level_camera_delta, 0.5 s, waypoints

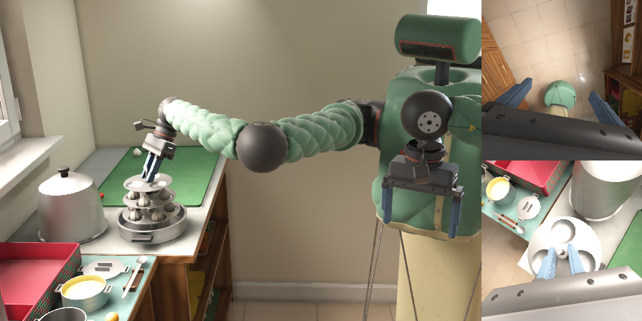R -309 652 1581, -41 86 -30, -60 0 80, 23. L 307 508 947, 0 100 0, -84 0 54, 110. Base. Camera 830, -2 36 93, 100 5 0

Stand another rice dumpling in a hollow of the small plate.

R503497502500501499513 L500500500 B500500500
